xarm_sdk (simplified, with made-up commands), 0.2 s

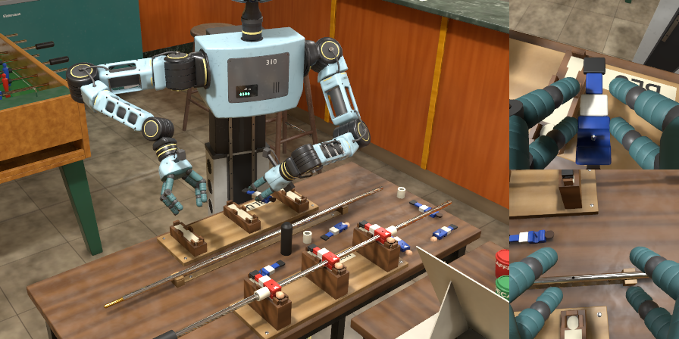R 442 -310 1042, 69 18 -70, 25 -97 0, 54, tips 19 -36 131, 19 35 131, -19 35 131, -19 -35 131. L 301 -64 958, -59 -40 -70, -56 83 0, 22, tips 19 19 131, 19 -19 131, -19 -20 131, -19 20 131. Base. Camera 1850 -622 1922, -83 29 -48, 33 94 0
right.set_servo_cartesian([442.2, -310.4, 1042.3, -179.6, -45.8, 14.2])
right.set_gripper_position(414)
right.move_thumb(18.6, -35.6, 131.0)
right.move_index(18.6, 35.1, 131.2)
right.move_middle(-18.6, 35.0, 131.2)
right.move_ring(-18.6, -35.0, 131.2)
left.set_servo_cartesian([301.1, -63.8, 958.5, 180.0, -45.7, -145.7])
left.set_gripper_position(164)
left.move_thumb(18.6, 19.0, 131.0)
left.move_index(18.6, -18.8, 131.0)
left.move_middle(-18.6, -20.2, 131.2)
left.move_ring(-18.6, 20.0, 131.1)
base.move(0.0, 0.0, 0.0)

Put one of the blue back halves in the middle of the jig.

right.set_servo_cartesian([442.0, -310.6, 1042.3, -179.7, -45.8, 14.3])
right.set_gripper_position(413)
right.move_thumb(18.6, -35.2, 131.0)
right.move_index(18.6, 35.3, 131.2)
right.move_middle(-18.6, 35.3, 131.2)
right.move_ring(-18.6, -35.3, 131.2)
left.set_servo_cartesian([291.6, -102.6, 941.9, 180.0, -45.0, -160.2])
left.set_gripper_position(169)
left.move_thumb(18.6, 19.0, 131.2)
left.move_index(18.6, -19.1, 131.1)
left.move_middle(-18.6, -12.3, 129.2)
left.move_ring(-18.6, 12.0, 129.2)
